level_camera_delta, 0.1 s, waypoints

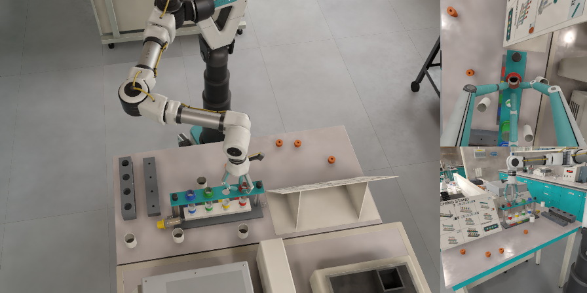R 82 1441 790, 8 100 1, -24 3 -97, 22, tips 0 -19 199, 16 10 199, -12 7 198. Base. Camera 1624, 1 83 56, 100 -1 0

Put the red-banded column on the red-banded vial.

R500501500501500501516t500492501i507504501m490506501 B500499500
